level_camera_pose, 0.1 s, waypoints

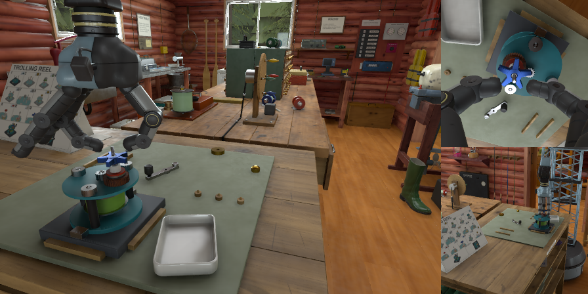R -179 163 416, 0 100 0, -99 0 -11, 32, tips 0 -29 158, 30 125 157, 0 26 160, -30 125 157. Camera 1223, 0 35 93, 100 -1 0
R455541354500600500401500489032t500500500i500500500m500500500r500500500

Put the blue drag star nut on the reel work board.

R455544354500600500400500500030i500499501m500498500
